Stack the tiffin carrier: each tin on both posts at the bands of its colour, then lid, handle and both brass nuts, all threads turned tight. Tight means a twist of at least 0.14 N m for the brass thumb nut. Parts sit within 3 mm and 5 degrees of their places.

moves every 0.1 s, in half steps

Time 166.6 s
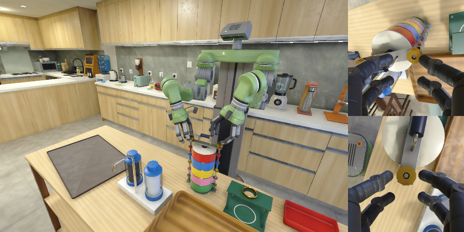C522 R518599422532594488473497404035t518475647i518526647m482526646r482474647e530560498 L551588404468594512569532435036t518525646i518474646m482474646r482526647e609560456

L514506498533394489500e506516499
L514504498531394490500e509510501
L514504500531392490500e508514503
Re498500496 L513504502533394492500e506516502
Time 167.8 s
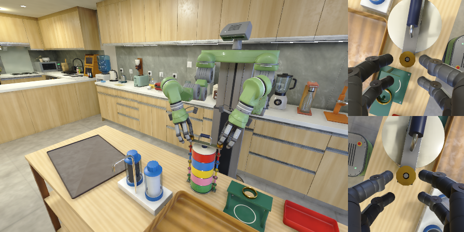C522 R518599422532594488473497404035t518475647i518526647m482526646r482474647e530560498 L557593403466594505530506595036t518525646i518474646m482474646r482526647e613570459

L503532510513468499500
L503538507508476499500
L502526504
L502508504500496500500
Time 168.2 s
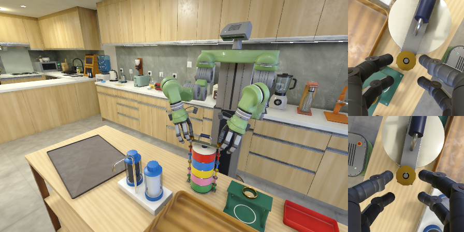C522 R518599422532594488473497404035t518475647i518526647m482526646r482474647e530560498 L557599404466594504516501599036t518525646i518474646m482474646r482526647e613577460

hold
hold
Rt500504500i500497500m500498500r500503500 Lt500498500i500502500m500502500r500497500
Rt500506500i500495500m500495500r500506500 Lt500496500i500505500m500504500r500495500
Rt500506500 Lm500504500
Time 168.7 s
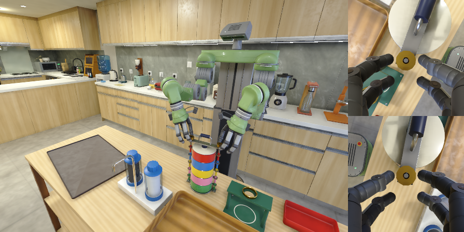C522 R518599422532594488473497404030t518478647i518524647m482524646r482477647e530560498 L557599404466594504515501599032t518524646i518475646m482476646r482524647e614577460

Rt500506500i500495500m500495500r500506500 Lt500496500i500505500m500504500r500495500
Rt500503500i500495500m500495500r500506500 Lt500496500i500505500m500504500r500495500
Rt500501499i500495500m500495500r500506500 Lt500496500i500505500m500504500r500495500
Ri500500499m500495500r500506500 Lt500499500i500499500m500504500r500495500
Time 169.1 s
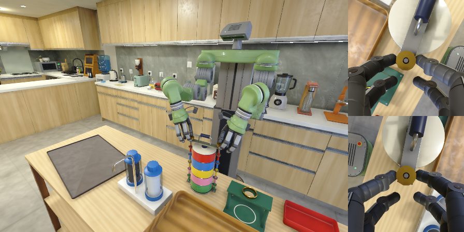C522 R518599422532594488473497404023t518481647i518520647m482518646r482484647e530560498 L557599404466594504515501599024t518519646i518480647m482480646r482518647e614577460

Ri500500499m500495500r500506499 Lt500501500i500499500m500504500r500495500
Rm500495500r500506499 Lm500504500r500495500
Rt500501500m500495500r500506500 Lm500504500r500495500
Rm500495500 Lm500504500r500495500
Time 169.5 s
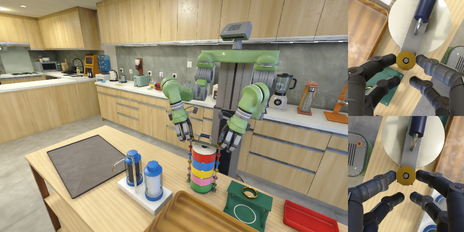C522 R518599422532594488473497404025t518480647i518521646m482512647r482490646e530560498 L557599404466594504515501599026t518521647i518479647m482485646r482513647e614577460

Rm500495500r500504500 Lm500504500r500495500
Rm500495500r500504500 Lm500504500r500495500
Rm500495500 Lm500504500r500495500
Rt500506498i500493498m500493497r500507497 Lm500504500r500496500
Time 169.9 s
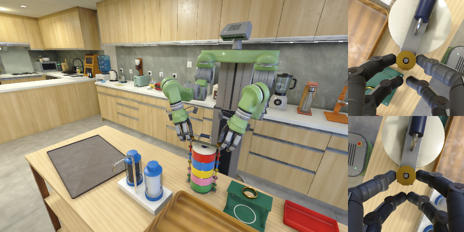C522 R518599422532594488473497404025t518480647i518521646m482508647r482494647e530560498 L557599404466594504515501599026t518521647i518479647m482489646r482507647e614577460

Rt500518493i500477491m500478488r500523487 Lm500504500r500497500
Rt500528486i500463480m500466475r500535474 Lm500505500
Rt500530484i500460477m500463472r500538471 Lm500505500
Rt500530484m500463472r500538471 Lt500489496i500517494m500515492r500483491
Rm500463473 Lt500498500i500503500m500503499r500498499
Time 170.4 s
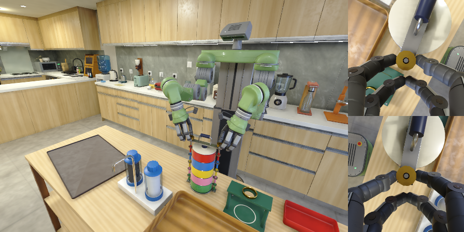C522 R518600422532594488473497404019t518483646i518518646m482505645r482496645e530560498 L557599404466594504515501599022t518519646i518481646m482493646r482505647e614577460

Lt500497499i500506498m500508497r500492496
Lt500485495i500522491m500524488r500477487
Lt500474487i500537480m500537475r500464474
Lt500471485i500540476m500540470r500460469
Li500540476m500540470r500459469
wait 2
R501496506500514500500 L501498498500514500500
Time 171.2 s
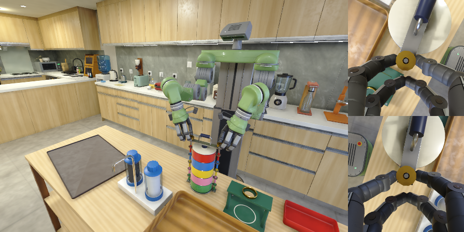C522 R518600422532594488472497404019t518483646i518518646m482505645r482496645e530560498 L557600404466594505516501599019t518517646i518482646m482495646r482504646e614577460

R504496508500528500500 L501498496500528500500
R505498511500536500500 L499498494500536500500
R503498510500540500500 L498498496500540500500
R503498510500540500500 L498496496500540500500
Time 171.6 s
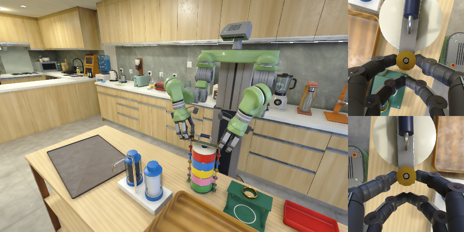C522 R519600423528594480448497415019t518483646i518518646m482505645r482496645e532567501 L557600402469594514542501591019t519517646i518482646m482495646r482504646e612571456

R504498508498538499500 L498496496500538500500
R504498508498534499500 L498496499499532502500
R503498507500526500500 L499496502499526502500
R501498506500516500500 L500496503500516500500
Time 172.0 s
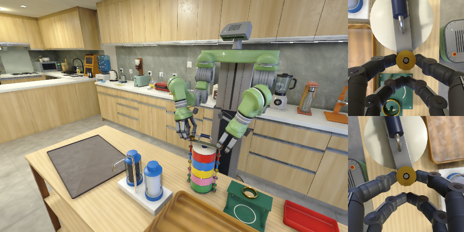C522 R520600424523594474432497427019t517483646i518519646m482505645r482496645e534573504 L557600401472594520560501580019t519517646i518482646m482495646r482504646e611564453

hold
Rt501529485i500460476
hold
hold
R498496503500504500500
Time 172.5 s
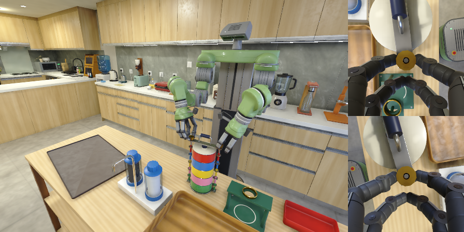C522 R520600424523594474431497428019t517483646i518519646m482505645r482496645e534573505 L557600401473594520561501579019t519517646i518482646m482495646r482504646e611563453

R499496504500508500500
R499498504500510500500
R499498504499508502500
hold
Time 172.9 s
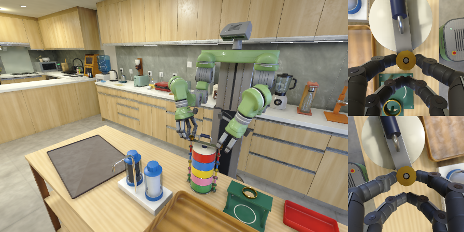C522 R520600424522594473428497431019t517483646i518519646m482505645r482496645e534574505 L557600401473594520561501579019t519517646i518482646m482495646r482504646e611564453

hold
R498496503t501522490i499468484m500471481r500530480 Lt499478490i501532485m500532480r500468479
R498494503t501508497i500488496m500489495r500511495 L501494506t500492497i500512496m500512494r500488494
Rt500499500i500501500m500501500r500499500 Lt500501500i500500501m500499500r500501500
R499492504500502500500t500499500i500501500 L502492504t500501500i500499500
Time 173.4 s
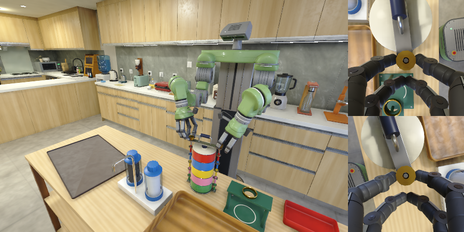C522 R520599424521594473427497431023t517481647i518520646m482507646r482494646e534574505 L556599401473594520561501579023t520519646i518480647m482493647r482506647e611563453

R495484507t500499500i500502500m500501500r500499500 L505482503t500502500i500499500m500499500r500501500
R491472509t500499499i500502499m500501499r500499499 L511472498i500499499m500499499r500501499
R480454515503502502500t500495500i500505500m500507500r500494500 L523452492497500498500t500506500i500496499m500494499r500506499
R466436520508500506500t501489499i500511500m500518500r500482500 L536436484495500494500t499511501i500489500m500483500r500517500
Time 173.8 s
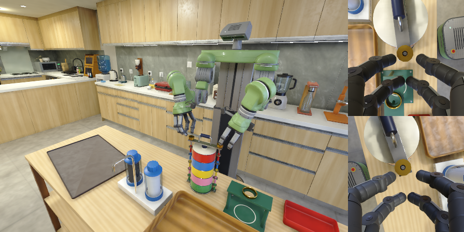C522 R516592426520595474427497432030t517477646i518523646m482511646r482491646e533570505 L560592400474595519561501579030t520523646i518477646m482490646r482509646e611558452

R448430529516500512500t501485501i500516501m500523501r500475501 L555432475489500485500t499516500i500484500m500476500r500525500
R433438539522500518500t501484500i500517500m500523500r500475500 L569438468485500477500t499517500i500483500m500475500r500526500
R437458536520500517500t501491500i500511500m500515500r500483500 L568458470485500480500t500511500i500489500
R452478530515500510500t501497500i500504500 L552478478490500486500t500504500i500496500r500509500
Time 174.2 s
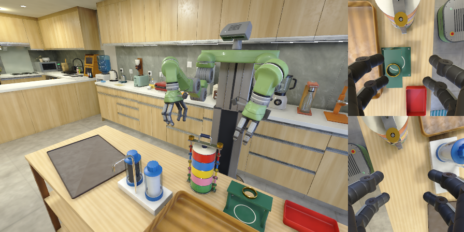C522 R503581433510599487427499432063t518461646i518540646m482535646r482465646e530551504 L573581393486599510561501579064t519541647i518460646m482464646r482536646e614545452

R474492519t500501500i500499500m500504500 L530492489494500491500t500498500i500501500m500497500
hold
Ri500498500
hold
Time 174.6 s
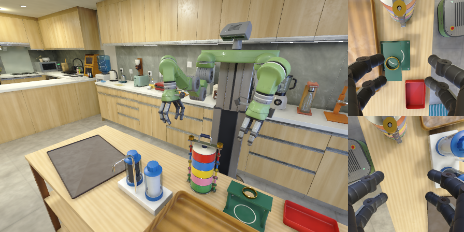C522 R501581434509599489427499432061t518462646i518538647m482538646r482463646e529549504 L575581391489599508561500579061t519538647i518462646m482462646r482537647e615543452

hold
hold
hold
hold
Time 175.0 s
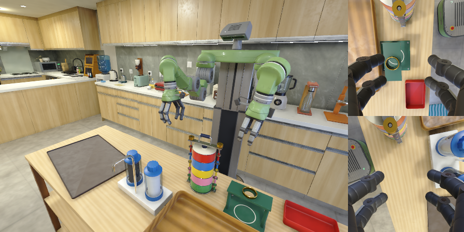C522 R501581434509599489427499432060t518462646i518538647m482538646r482463646e529549504 L575581391489599508561500579061t519538647i518462646m482462646r482537647e615543452

hold
hold
hold
hold
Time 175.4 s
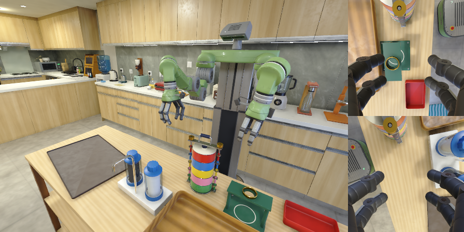C522 R501581434509599489427499432060t518462646i518538647m482538646r482463646e529549504 L575581391489599508561500579061t519538647i518462646m482462646r482537647e615543452

done
